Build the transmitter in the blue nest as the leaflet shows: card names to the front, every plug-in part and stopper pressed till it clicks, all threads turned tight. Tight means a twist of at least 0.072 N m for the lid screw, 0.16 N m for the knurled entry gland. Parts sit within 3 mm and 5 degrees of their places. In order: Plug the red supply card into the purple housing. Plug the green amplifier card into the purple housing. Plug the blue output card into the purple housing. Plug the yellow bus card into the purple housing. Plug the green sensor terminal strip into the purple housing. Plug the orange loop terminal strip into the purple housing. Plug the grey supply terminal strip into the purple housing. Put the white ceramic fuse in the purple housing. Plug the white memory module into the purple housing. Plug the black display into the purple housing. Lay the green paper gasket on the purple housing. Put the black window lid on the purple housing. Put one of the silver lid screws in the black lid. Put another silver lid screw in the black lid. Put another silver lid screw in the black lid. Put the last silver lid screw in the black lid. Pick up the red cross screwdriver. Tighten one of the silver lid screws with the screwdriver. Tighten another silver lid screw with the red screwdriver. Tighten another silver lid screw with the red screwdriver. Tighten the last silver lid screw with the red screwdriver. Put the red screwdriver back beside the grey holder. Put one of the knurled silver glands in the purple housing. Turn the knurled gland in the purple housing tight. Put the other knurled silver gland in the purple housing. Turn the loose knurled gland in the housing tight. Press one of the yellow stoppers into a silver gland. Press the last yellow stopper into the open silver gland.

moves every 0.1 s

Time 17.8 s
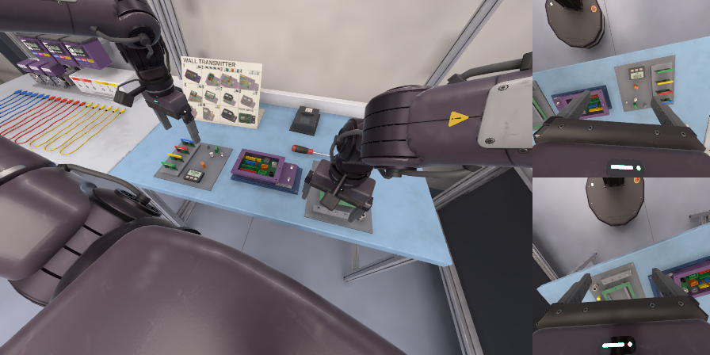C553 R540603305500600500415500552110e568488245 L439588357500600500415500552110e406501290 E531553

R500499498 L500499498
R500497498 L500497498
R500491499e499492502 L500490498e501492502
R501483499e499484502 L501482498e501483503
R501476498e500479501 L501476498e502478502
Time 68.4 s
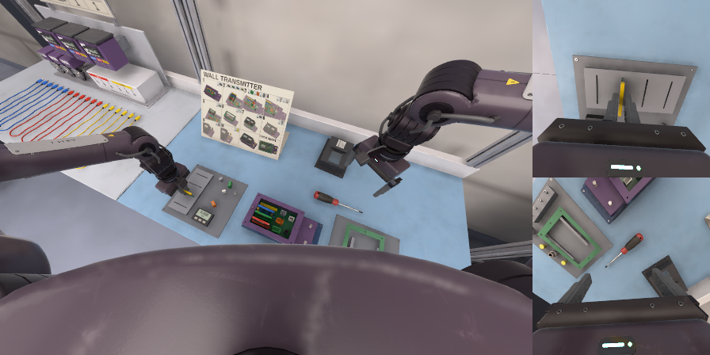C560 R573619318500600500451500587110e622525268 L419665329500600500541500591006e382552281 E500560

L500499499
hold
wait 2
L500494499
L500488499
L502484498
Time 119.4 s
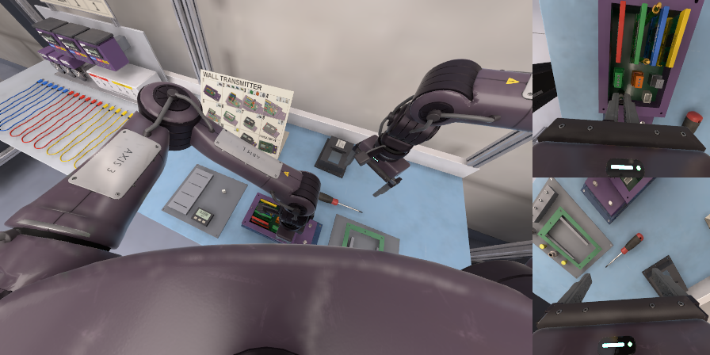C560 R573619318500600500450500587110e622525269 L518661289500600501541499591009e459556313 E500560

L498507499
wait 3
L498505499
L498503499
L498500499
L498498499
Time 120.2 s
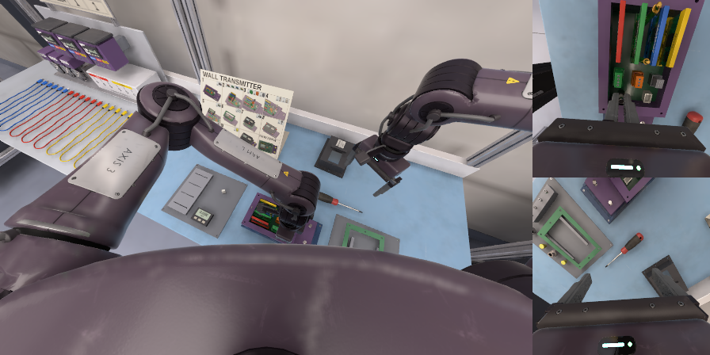C560 R573619318500600500450500587110e621525269 L518660289500600501541500591009e458556313 E500560

hold
hold
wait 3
L499498499500500500510
hold
hold
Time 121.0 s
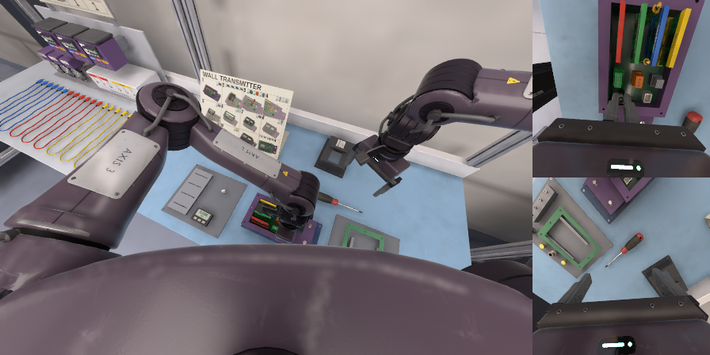C560 R573619318500600500451500587110e621525268 L518660289500600501541499591009e458556313 E500560

hold
hold
hold
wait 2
L499489499
L498478499
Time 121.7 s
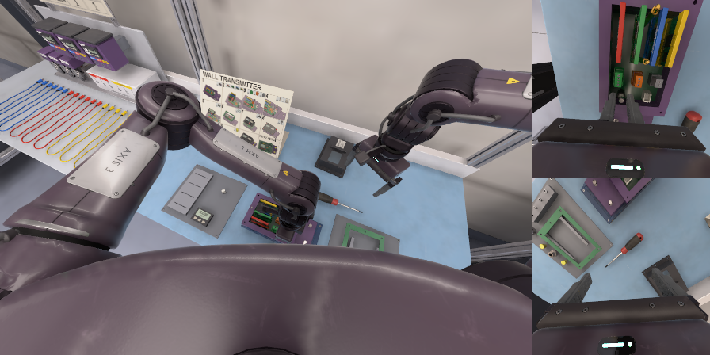C560 R573619318500600500451500587110e621525268 L518658289500600501541499591019e458555313 E500560

L499468499
Re499500502 L497462500500499500503e494476501
L487465507500496500500
L476475515500492500500e471475502
L465489522500490500500e465477500
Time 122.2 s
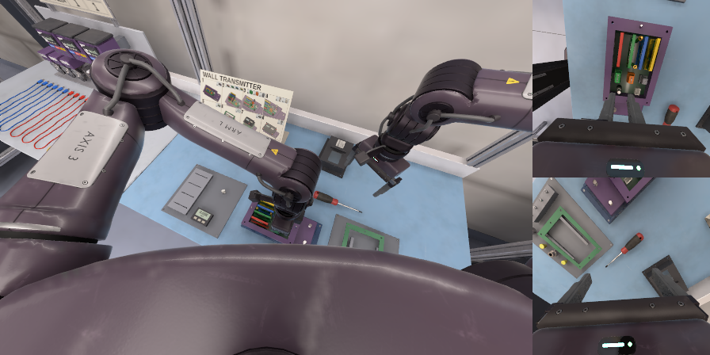C560 R573619318500600500450500587110e621525269 L513642292500600501535499594022e449543314 E500560

L460500526500489500500e459487499
L458506527499489500500e456498497
L459508527500489500500e456503495
L459508526500489500500e457508492
L460508526500489500500
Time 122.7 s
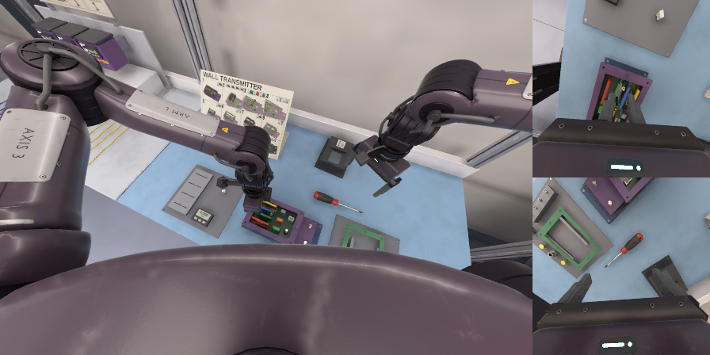C560 R573619318500600500451500587110e622526268 L491644307500600500515500599022e426541312 E500560

L459508526500489500500
L459508526500489500500
L459509527500489500500
L459510526500489500500
L460512526500489500500e481503489
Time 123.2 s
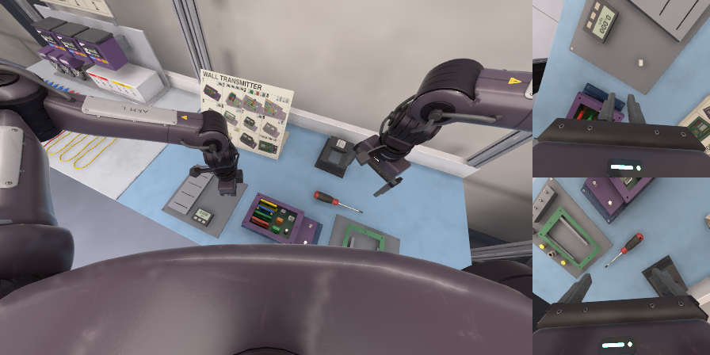C560 R573619318500600500450500587110e622526268 L469649323501600500494500600022e407544304 E500560

L463515524500490501500
L473520518501491500500
L483524510501493500500
L492522504
L498516500
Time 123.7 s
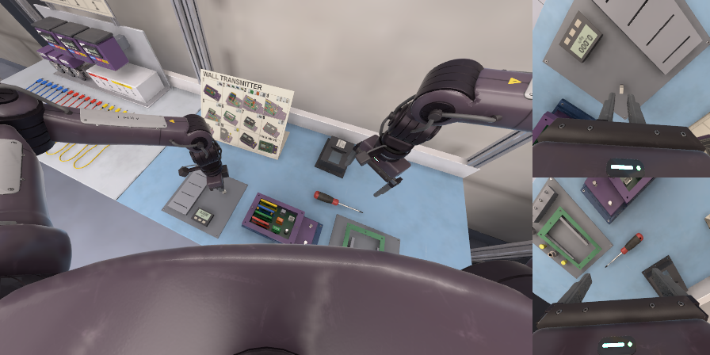C560 R573619318500600500451500587110e622526268 L457659331500600500480500598022e403549302 E500560

L500508499
hold
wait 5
L500499499
hold
hold
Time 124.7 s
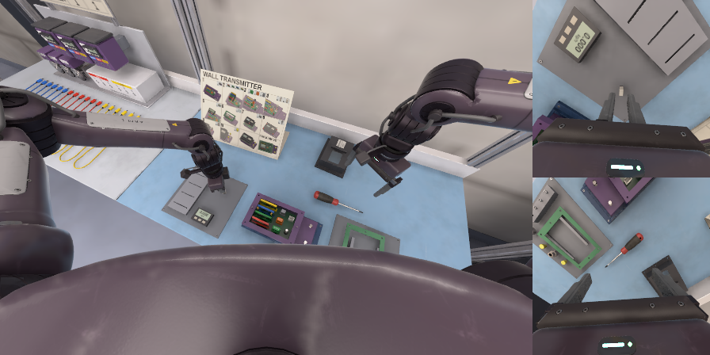C560 R573619318500600500450500587110e622526268 L457662331500600500480500598022e403550302 E500560

hold
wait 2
L499509499500499500500
L499518499500498500500
L499519499
L499514499
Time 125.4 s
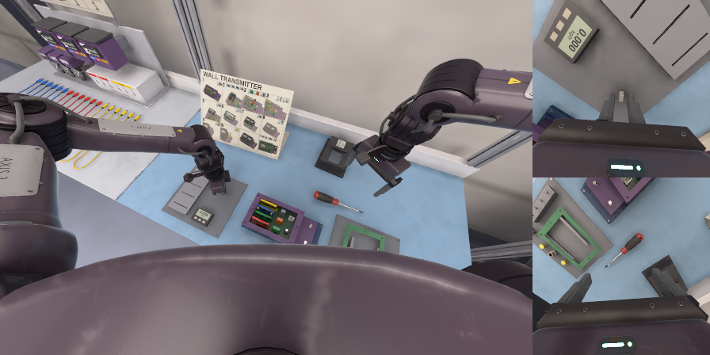C560 R573619318500600500450500587110e622526268 L457668331500600500478500598022e405554303 E500560

L499507499
L499502499
hold
L500499499500500500478
hold
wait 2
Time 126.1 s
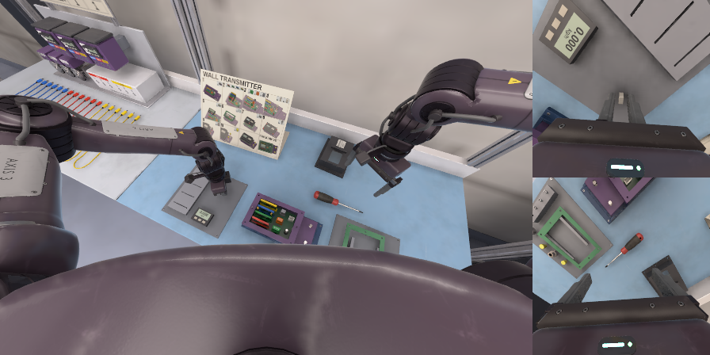C560 R573619318500600500451500587110e622526268 L457670331500600500478500598019e405555303 E500560

hold
hold
hold
hold
L499493499
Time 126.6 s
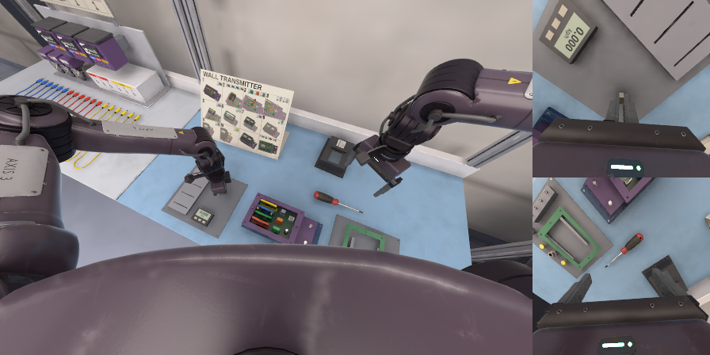C560 R573619318500600500450500587110e622526268 L457670331500600500478500598007e405555303 E500560

L499484499
L500475499
L501468498
L506462495500503500500
L514461492500507500500
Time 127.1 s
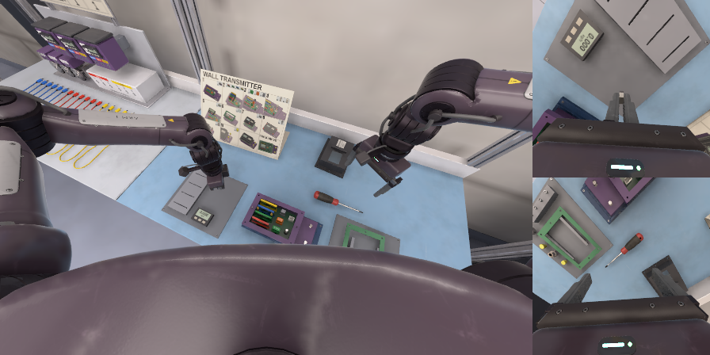C560 R573619318500600500450500587110e622526268 L457658331500600500479500598007e402548301 E500560

L527469487500509500500
L538479482499511500500e523490514
L544486479500512500500e531492517
L545489479500511500500
L544490478500511500500
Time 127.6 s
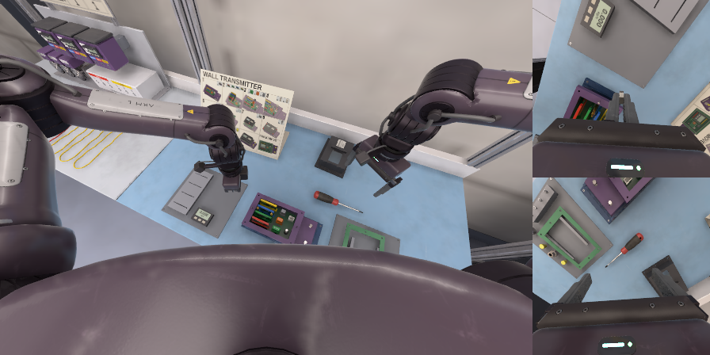C560 R573619318500600500451500587110e622526268 L475645323500600500498500600007e413542307 E500560

L544489478500511500500
L544490477500512500500
L544491478500512499500e541497510
L544491479500511499500
L544490479500511500500e544496505
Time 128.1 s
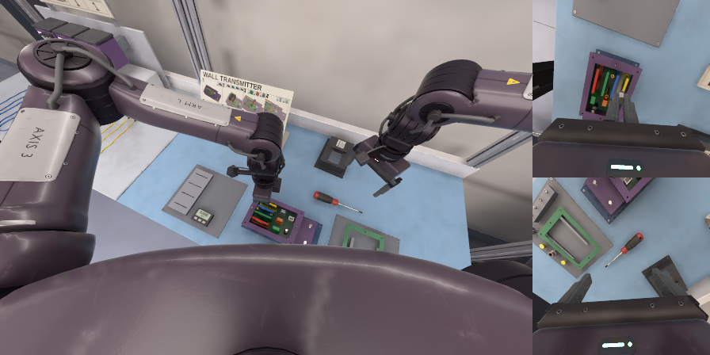C560 R573619318500600500450500587110e622526268 L503640310500600500522499598007e435541314 E500560

L544493478500511500500e550487500
L543497479500511499500e548489497
L534510482500510499500e541503496
L524524487500508499500
L511532494500505499500
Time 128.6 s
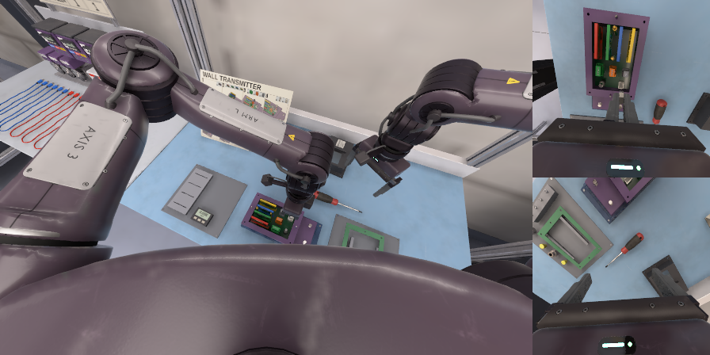C560 R573619318500600500451500587110e621525269 L523643301500600500540500592007e457540313 E500560

L502533498e509526500
L498526500e503524500
L498518499e503515501
L499508498
L499502498
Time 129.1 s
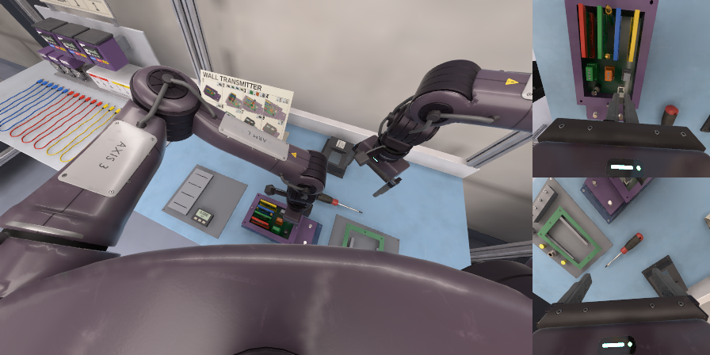C560 R573620318500600500450500587110e621526268 L524656300501600500542500591007e460550313 E500560

hold
hold
hold
hold
hold
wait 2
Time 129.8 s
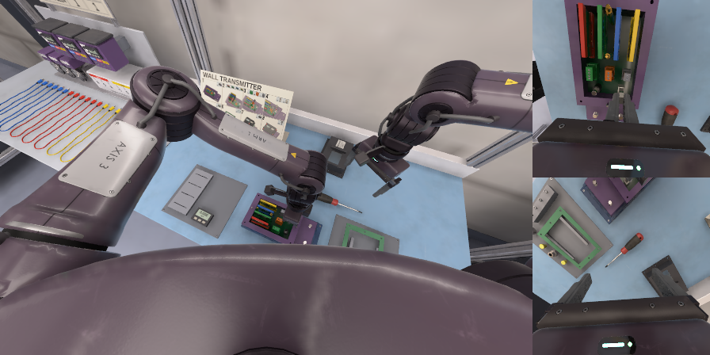C560 R573620318500600500451500587110e621526268 L524656300501600500541500591007e460550313 E500560

L500504499501500501500
L500509499
L499511498
L498511498
L500511499
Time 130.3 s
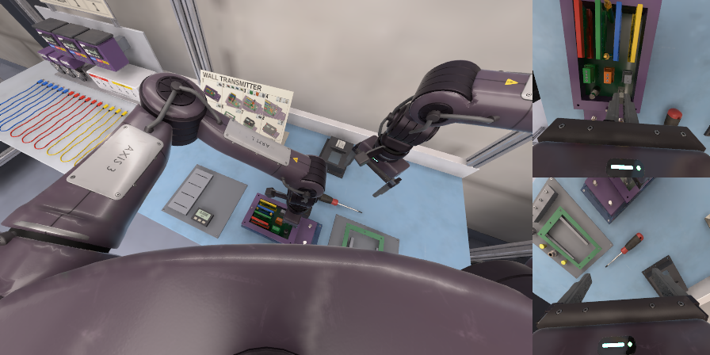C560 R573620318500600500450500587110e621526269 L524660300499600501541499591007e462553313 E500560

L500512499
L500510499
hold
hold
hold
hold
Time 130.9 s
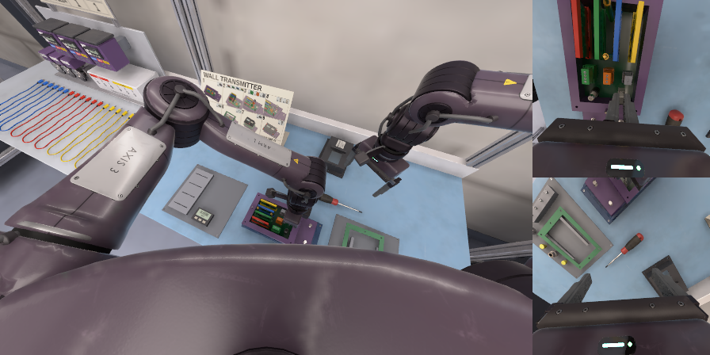C560 R573620318500600500451500587110e622526269 L524661301499600501541500591007e463554313 E500560

L500505499
L500503499
L500500499
L500498499
hold
L500498499
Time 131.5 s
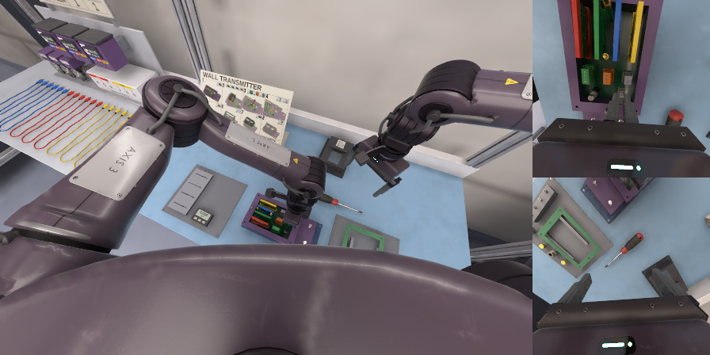C560 R573620318500600500450500587110e621525268 L524661300499600500541500591007e462553312 E500560

hold
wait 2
L500498499500500500510
L500498499500500500509
hold
hold
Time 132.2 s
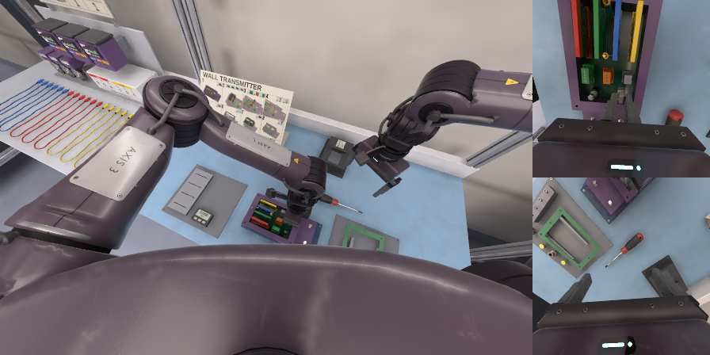C560 R573620318500600500451500587110e621526268 L524661300499600500541500591017e462553312 E500560

hold
hold
hold
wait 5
L498499498
hold
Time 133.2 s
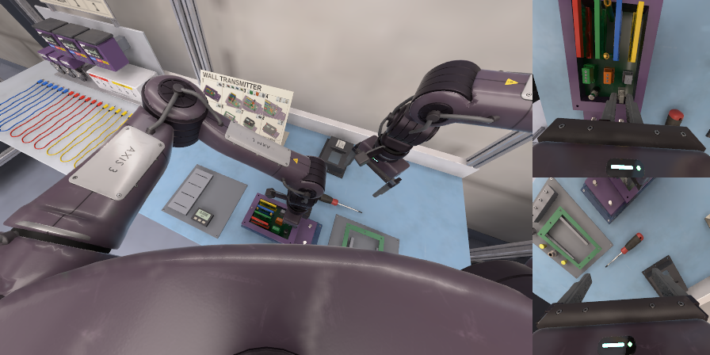C560 R573620318500600500450500587110e621526269 L524661300499600500541500591016e462553312 E500560

hold
hold
L499489499
L499477499
L499466499
L497459499500500500540e492475501
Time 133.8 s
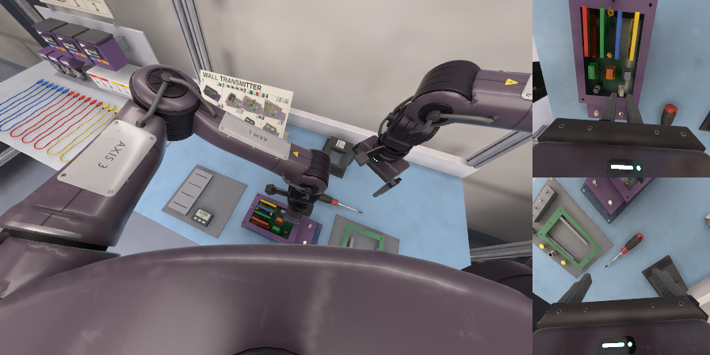C560 R573620318500600500451500587110e621526268 L524654300499600501541500591016e460548313 E500560

L487460499500500500540e484473501
L476467500500500500540
L463483501500500500540
L452499502500500500540
L447508502499500500538
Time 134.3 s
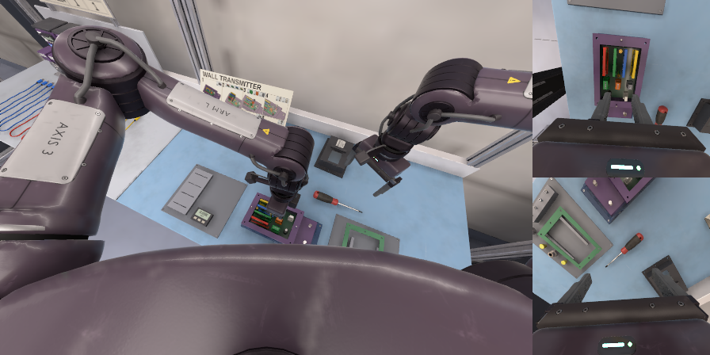C560 R572619318500600500450500587110e621525269 L509638301500600501541499591045e443538314 E500560

L448511502
L449511501500501500500e457499492
L450511501
L450511502
L449511502
